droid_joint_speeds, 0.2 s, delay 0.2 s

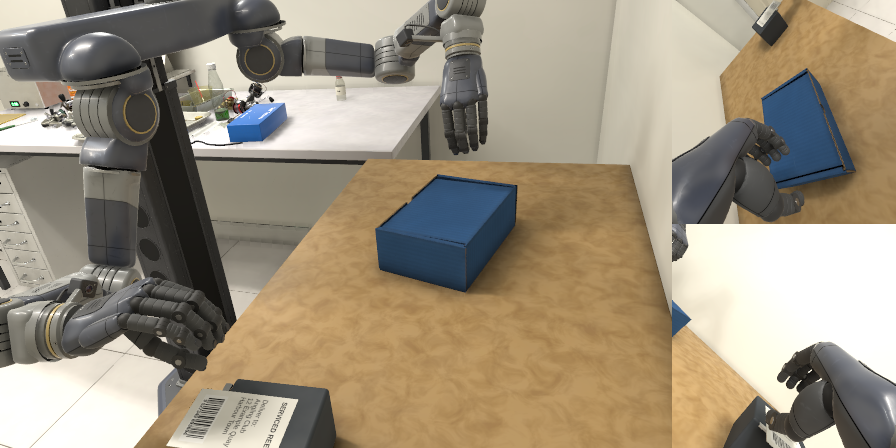R joints 91 27 -28 89 101 -82 -73, 422 -467 884, 77 23 -59, 52 30 80, 36, tips 15 21 125, 21 72 125, 4 72 126, -13 73 121, -27 75 109. L joints 28 82 -59 72 87 -91 -43, 554 105 923, 9 16 -98, -14 98 15, 48, tips 15 -15 125, 21 -78 126, 4 -78 126, -12 -78 122, -27 -81 110. Torso joints 439. Base. Camera 788 -777 1246, -45 77 -46, 89 44 -12

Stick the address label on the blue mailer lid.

[0.02, -0.04, 0.36, -0.42, 0.03, -0.09, -0.18, 0.63, 0.000, 0.000, 0.000, 0.000, 0.000, 0.000, 0.000, 0.000, 0.000, 0.000, 0.000, 0.000, 0.000, 0.000, 0.000, -0.10, 0.11, -0.02, -0.39, 0.07, -0.21, -0.66, 0.50, 0.000, 0.000, 0.000, 0.000, 0.000, 0.000, 0.000, 0.000, 0.000, 0.000, 0.000, 0.000, 0.000, 0.000, 0.000, 0.000, 0.000, 0.000, 0.00]
